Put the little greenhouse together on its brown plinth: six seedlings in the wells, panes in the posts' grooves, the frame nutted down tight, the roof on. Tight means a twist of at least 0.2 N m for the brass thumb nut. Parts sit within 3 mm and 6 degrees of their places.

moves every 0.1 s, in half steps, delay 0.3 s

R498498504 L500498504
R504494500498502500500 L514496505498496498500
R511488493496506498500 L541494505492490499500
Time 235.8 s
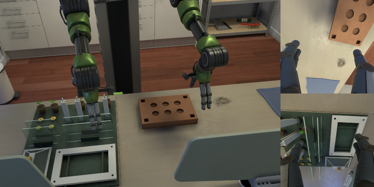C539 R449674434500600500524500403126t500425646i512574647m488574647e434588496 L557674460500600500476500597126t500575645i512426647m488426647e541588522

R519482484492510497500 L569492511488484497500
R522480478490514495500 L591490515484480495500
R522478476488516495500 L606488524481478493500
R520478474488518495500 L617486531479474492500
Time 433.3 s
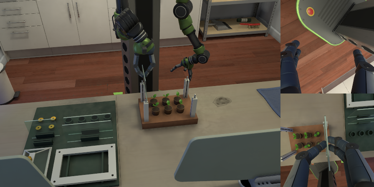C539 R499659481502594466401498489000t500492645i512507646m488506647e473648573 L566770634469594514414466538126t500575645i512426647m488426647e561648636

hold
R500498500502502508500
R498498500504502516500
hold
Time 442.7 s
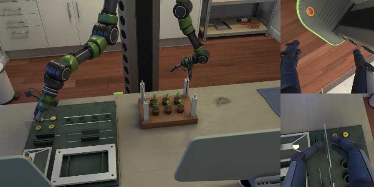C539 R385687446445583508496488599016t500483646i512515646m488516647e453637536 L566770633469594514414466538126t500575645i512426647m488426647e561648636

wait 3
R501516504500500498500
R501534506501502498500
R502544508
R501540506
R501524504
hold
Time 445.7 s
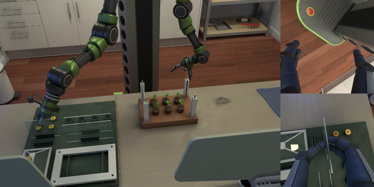C539 R385695446446584509497487599000t500493645i512507646m488507646e453637536 L566770633469594514414466538126t500575645i512426647m488426647e560648636

R570420534500484500500
R593430545500476500500
R612444553500472500500
R619450555500470500500
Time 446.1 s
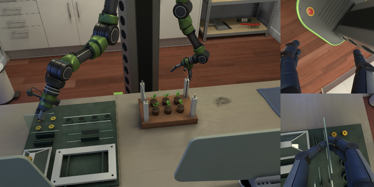C539 R389683448446584507494488599000t500493645i512507646m488507646e456640540 L566770633469594514414466538126t500575645i512426647m488426647e561648636

R621454557502468500500
R619454557502466500500
R621454557502466500500
R621456557500464500500
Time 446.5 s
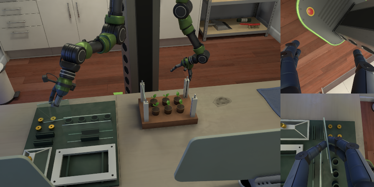C539 R408673456445584498478488597000t500493645i512507646m488507646e465645554 L566770633469594514414466538126t500575645i512426647m488426647e561648636

R622456554500464500500
R622458553502462500500
R623458550502462500500
R625460548502462500500
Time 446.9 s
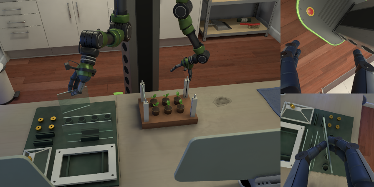C539 R428666465446583487458488590000t500493645i512507646m488507646e471648568 L566770633469594514414466538126t500575645i512426647m488426647e561648636

R626462543501462498500
R627464541501462498500
R627466539500460498500
R628468537500460500500
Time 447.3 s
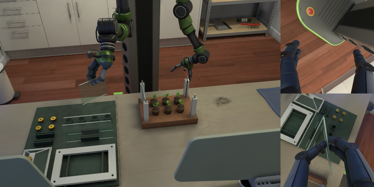C539 R450659473450583476440487579000t500493645i512507646m488507646e473648578 L566770634469594514414466538126t500575645i512426647m488426647e561648636

R630470534502460500500
R631470530502460500500
R632472527501462498500
R633472523500462498500
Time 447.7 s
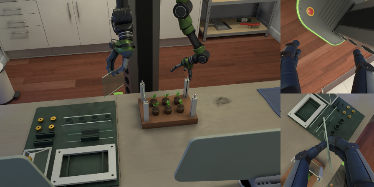C539 R471653479457583465423487563000t500493645i512507646m488507646e471648583 L566770634469594514414466538126t500575645i512426647m488426647e561648636

R635476521501462498500
R634476517501462498500i500490496m500488494
R635480514501462498500
R637480512500464498500
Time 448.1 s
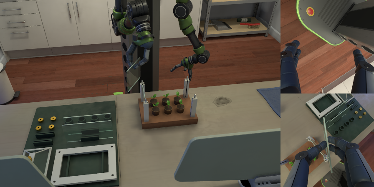C539 R494648483466583456411487544000t500493645i512507646m488507646e471648580 L566770634469594514414466538126t500575645i512426647m488426647e561648636

R637482512500464500500
R636482510500466500500
R636486510502468500500
R634494510501470498500
